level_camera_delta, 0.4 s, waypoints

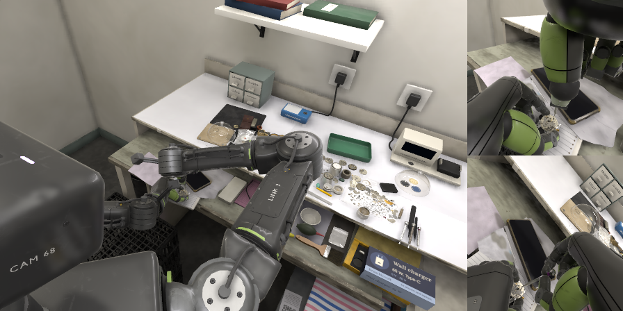R -104 651 608, 5 99 9, 14 -10 99, 0, tips 18 38 106, 19 52 108, 7 45 63, -11 43 56, -22 42 51. L -117 709 597, 56 72 41, 50 10 -86, 13, tips 16 -27 124, 15 -65 125, 7 -43 70, -10 -41 62, -21 -39 57. Camera 1544, 5 67 74, 100 -7 0

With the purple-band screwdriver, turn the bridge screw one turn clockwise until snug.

R500501500500513499500t501505498i501495497r500500500l500500500 L500500500500500500487t499497499i500504499m500500500r500500500l500500500
